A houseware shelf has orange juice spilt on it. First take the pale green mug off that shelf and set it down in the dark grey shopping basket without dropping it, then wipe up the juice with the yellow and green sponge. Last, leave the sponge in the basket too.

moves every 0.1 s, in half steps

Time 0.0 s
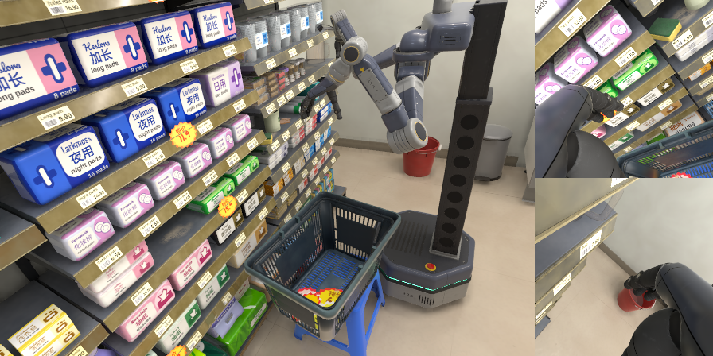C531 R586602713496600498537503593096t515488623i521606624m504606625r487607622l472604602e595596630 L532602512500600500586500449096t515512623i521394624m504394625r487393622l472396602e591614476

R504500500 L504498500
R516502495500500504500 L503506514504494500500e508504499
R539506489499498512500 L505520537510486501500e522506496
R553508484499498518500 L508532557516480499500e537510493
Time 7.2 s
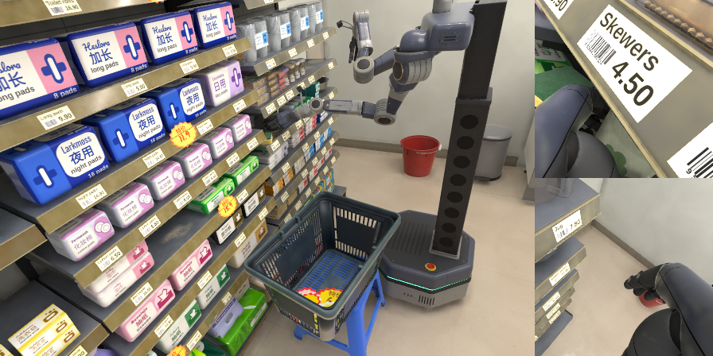C531 R601604709477597496534511593096t515488623i521606624m504606625r487607622l472604602e596599625 L485645628437541566573505568070t515494625i521409626m504409625r487412622l474414610e611637587

hold
hold
hold
L513488491
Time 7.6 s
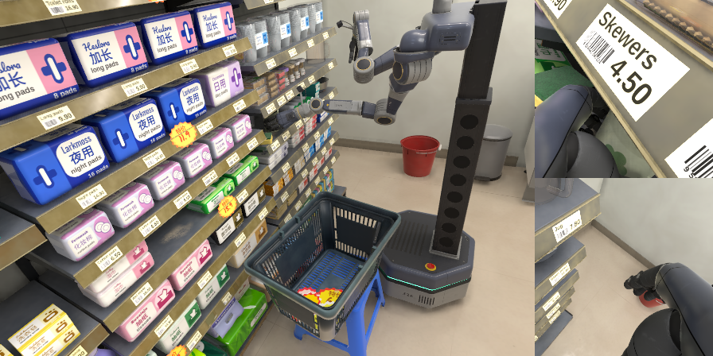C531 R601604709477597496534511593096t515488623i521606624m504606625r487607622l472604602e596599625 L485645628437541566574505568070t516494625i521409626m504409625r487412622l474414610e611637587

L524482480
L539488461502502500500
L555496444e544536449
L564500427e548542430
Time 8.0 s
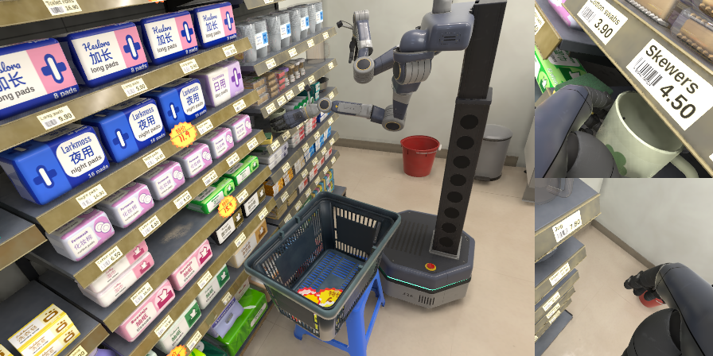C531 R601604709477597496534511593096t515488623i521606624m504606625r487607622l472604602e596599625 L495643619437541567574504567070t516494625i521409626m504409625r487412622l474414610e618642580

L561502417
L541508407500496500500
L518514401500492500500
L494518399500488500500
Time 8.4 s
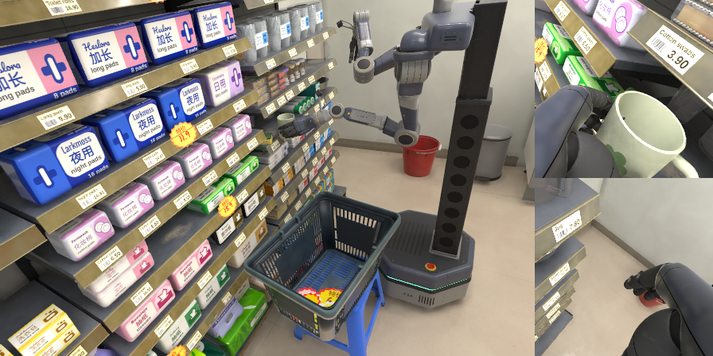C531 R601604708477597496534511593096t515488623i521606624m504606625r487607622l472604602e596599625 L503645598435541564571505570070t516494625i521409626m504409625r487412622l474413610e625651559

L478522400500484500500
L472524401500482500500
L470522403500484500500
L470522403500484500500
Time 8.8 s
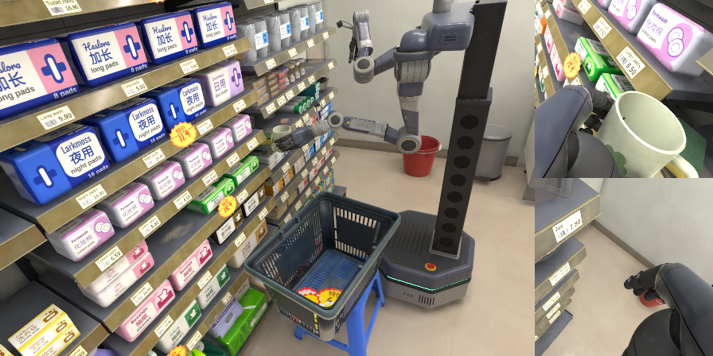C531 R601604709477597496534511593096t515488623i521606624m504606625r487607622l472604602e596599625 L496650576427540555562504578070t516494625i521409626m504409625r487412622l474413610e623654549

L472522401498482500500
L472524403498482500500
L474524404500482500500
L475526404500480500500
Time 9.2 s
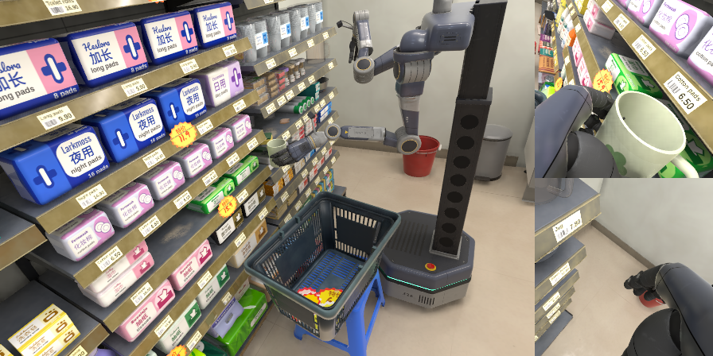C531 R601604708477597496534511593096t515488623i521606624m504606625r487607622l472604602e596599625 L489656554420541545551505586070t516494625i521409626m504409625r487412622l473413610e620654548

L479528406500478500500
L483532406500478500500
L485536407500476500500
L491538407500474500500
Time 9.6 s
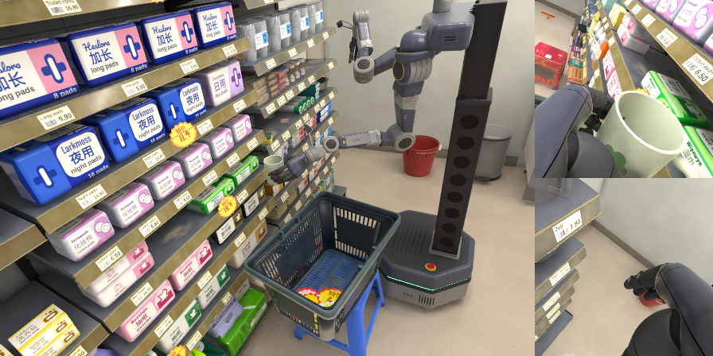C531 R601604708477597496534511593096t515488623i521606624m504606625r487607622l472604602e596599625 L485664533414541530535505593070t516494625i521409626m504409625r487412622l473413610e616653555

L495540407500472500500
L503546408500470502500
L509550412500468502500
L514550427500468500500t500469496i499517500m501510500r501505500l499498499
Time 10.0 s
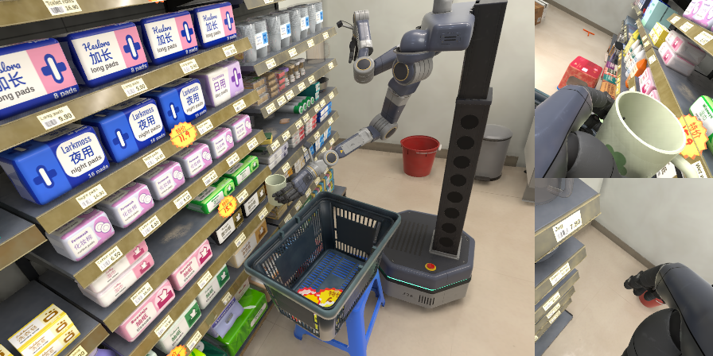C531 R601604708477597497534511593096t515488623i521606624m504606625r487607622l472604602e596599625 L486675512409540510513505599070t516494625i521409626m504409625r487412622l473413610e604646571

L517548441500472498500e362396591
L520548447500472498500e371408538
L529554438500466500500e380422499
L533558436500462500500e394442468
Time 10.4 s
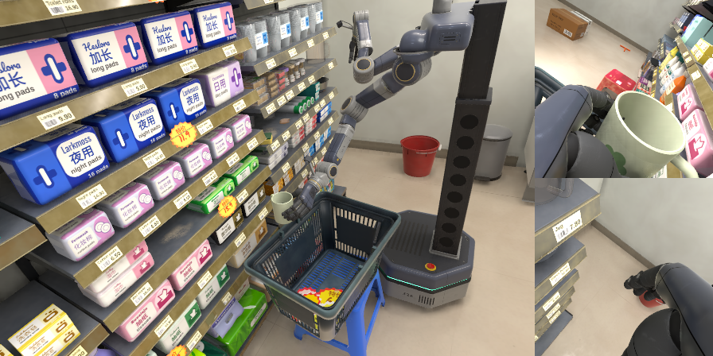C531 R601604709477597496534511593096t515488623i521606624m504606625r487607622l472604602e596599625 L491687498409541488489505599070t515494625i520409626m504409625r488412622l473414610e576627582

L537560437500462500500e416466445
L537562437500464500500e437490431
L537564435500468500500e466518425
L537566433500472500500e492542423
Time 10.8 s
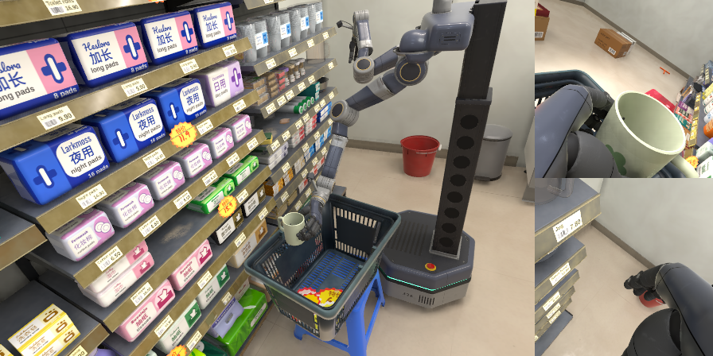C531 R601604708477597496534511593096t515488623i521606624m504606625r487607622l472604602e596599625 L499701483416540465464505593070t515494625i520409626m504409625r488412622l473414610e562625567

L538568431500476500500e503548416
L535564433500484498500e507544408
L531558440502492500500e515540409
L526548450502496500500e521534417
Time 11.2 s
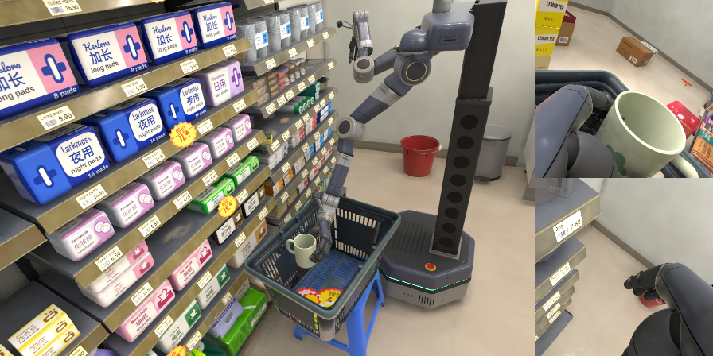C531 R601604708477597496534511593096t515488623i521606624m504606625r487607622l472604602e596599625 L506715468420541456453505588070t515494625i520409626m504409625r488412622l473414610e565635548

L521536462e523528432
L514520477e518520453
L507508492500502500500e510508479
Le502502494
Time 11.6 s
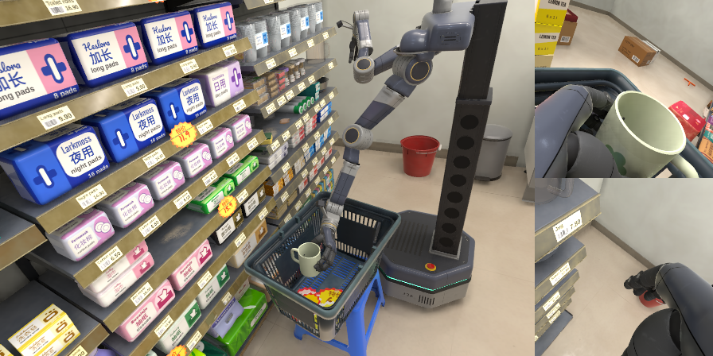C531 R601604708477597496534511593096t515488623i521606624m504606625r487607622l472604602e596599625 L508720464420541456454505589070t515494625i520409626m504409625r488412622l473414610e569639537

L502496500
hold
hold
hold
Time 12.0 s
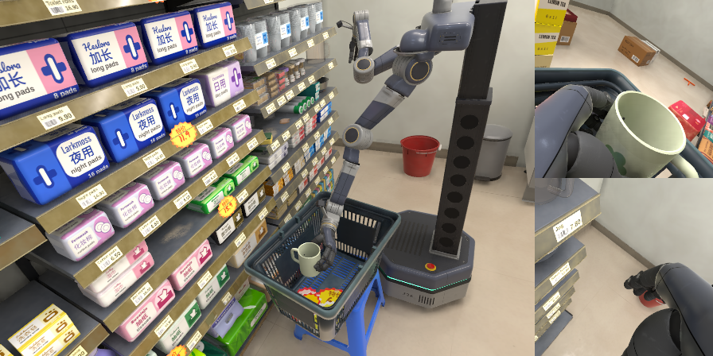C531 R601604708477597496534511593096t515488623i521606624m504606625r487607622l472604602e596599625 L508720464420541456454505589070t515494625i520409626m504409625r488412622l473414610e569639537

hold
L502496502
hold
hold
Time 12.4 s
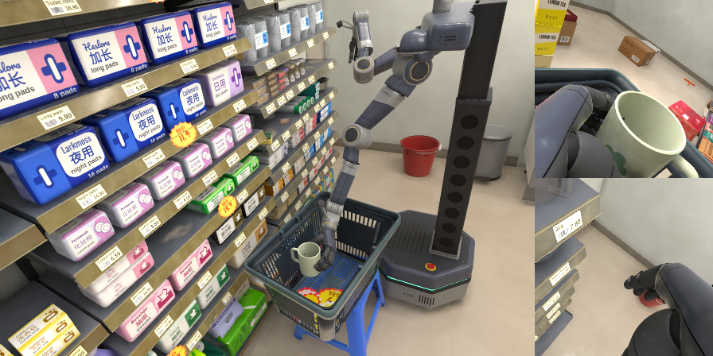C531 R601604708477597496534511593096t515488623i521606624m504606625r487607622l472604602e596599625 L508720464420541456454505589070t515494625i520409626m504409625r488412622l473414610e569639538

hold
R504504500 L502502502e500506500
R502512500e500510500 L502508502e498512500
R502520500e500518500 L504518500e498522500
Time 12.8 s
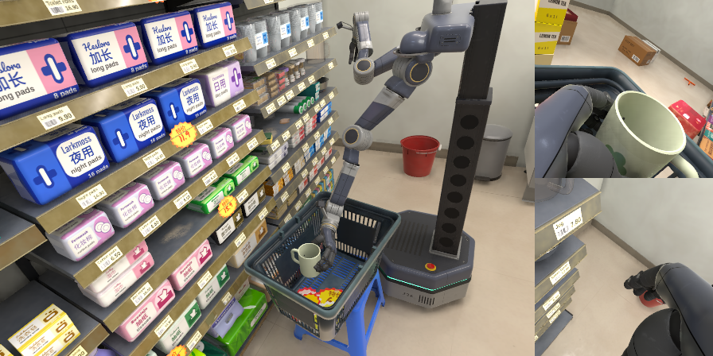C531 R600606708477597496534511593096t515488623i521606624m504606625r487607622l472604602e596600625 L508721464420541456454505589070t515494625i520409626m504409625r488412622l473414610e569640538

R502528500e500528500 L502526500e500530500
R504536500e500536502 L502534500e502538496
R504544500e500542500 L502542500e507544485
R504548500e502546498 L502546500e512548477
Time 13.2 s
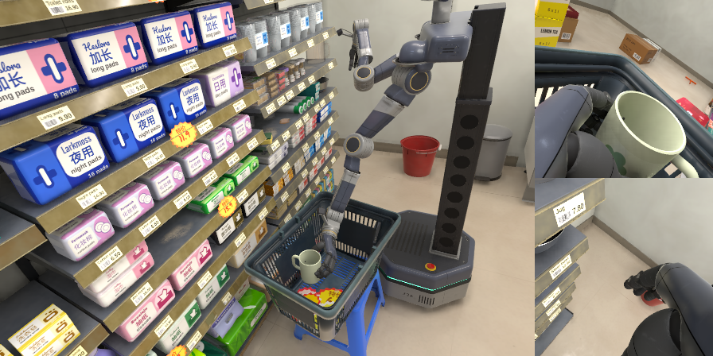C531 R601615708478597496534511593096t515488623i521606624m504606625r487607622l472604602e596608624 L509730464420541456454505589070t515494625i520409626m504409625r488412622l473413610e569648536

R504542500e500542500 L502540500e505544488
R504536502e500538502 L502534500e500538498
R502536502e500536502 L502534500e500538496
R502536502e500536502 L502534500e500538500
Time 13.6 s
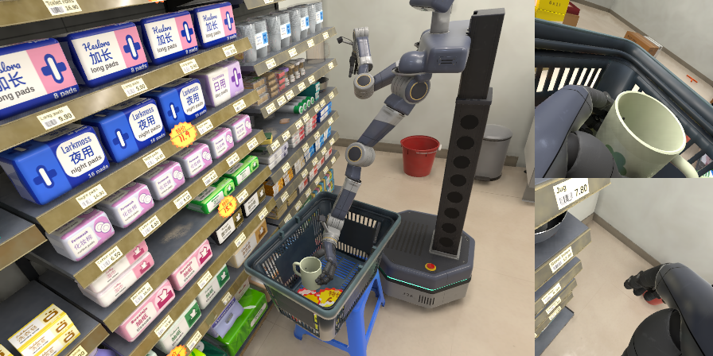C531 R600624708477597496534511593096t515488623i521606624m504606625r487607622l472604602e597617624 L509739464420541456454505589070t515494625i520409626m504409625r488412622l473413610e570657534

R502538500e500538500 L502536500e500540498
R504536500e500538502 L500534502e498538500
R504536500e500538502 L502534500e498538502
R504538500e500540500 L502536500e502540496
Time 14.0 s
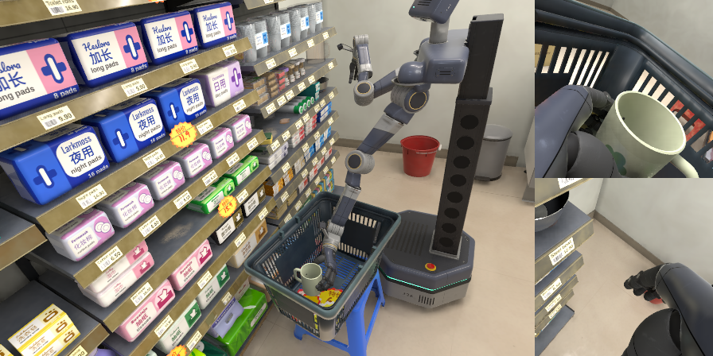C531 R601632708477597496534511593096t515488623i521606624m504606625r487607622l472604602e597625624 L508748464420541456454505589070t515494625i520409626m504409625r488412622l473413610e570665535

R502540500e500538500 L502536500e502540494
R502538500e500538500 L502536500e500538498
R502536500e500538502 L502534502e498538504
R504536500e500536502 L502534500e498538502
